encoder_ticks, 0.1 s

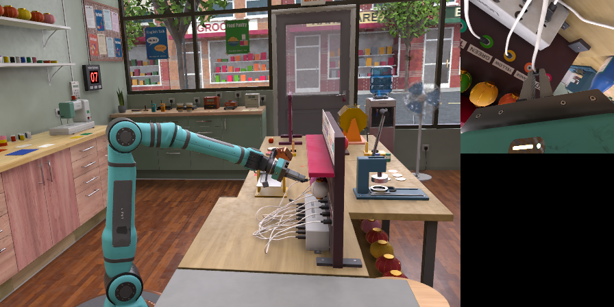R joints -36 1 111 96 -32 -131, 744 348 135, 93 2 -37, -29 67 -68, 10. Camera 837 -1277 611, -23 95 -22, 97 23 -4
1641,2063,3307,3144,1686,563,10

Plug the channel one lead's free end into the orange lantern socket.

1618,2117,3241,3194,1519,547,0
